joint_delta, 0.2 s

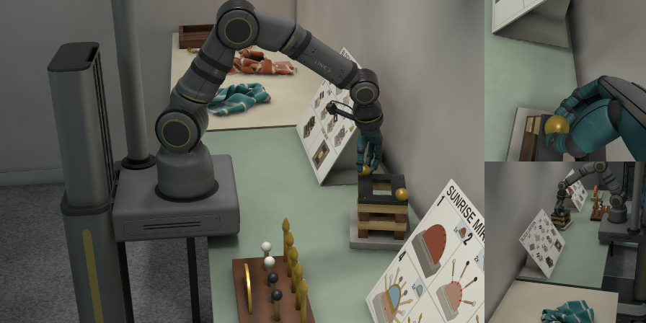R joints 15 23 13 103 10 43 -54, 481 5 139, -24 -24 -94, 69 64 -34, 21, tips 12 22 104, 18 55 105, 3 55 105. Torso joints 555. Base. Camera 100 -1430 836, 6 91 -42, 100 -8 -3

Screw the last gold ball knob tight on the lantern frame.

R397468401541446433856485t504521493i499488496m501495498 B500500500
